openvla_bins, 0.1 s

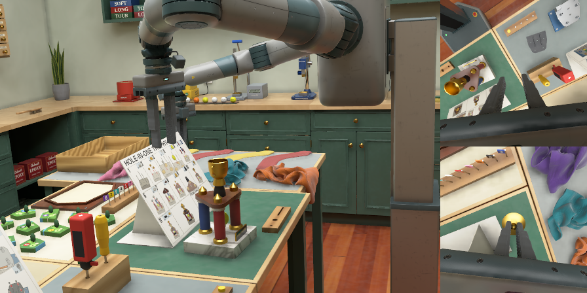R -149 6 2096, 5 97 23, 76 -19 62, 13. L -137 -14 1345, 6 97 22, -65 20 -73, 39. Base. Camera 642, -6 -97 -22

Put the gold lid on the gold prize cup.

128 107 120 128 128 128 0 128 128 128 128 128 128 77 128 128 128
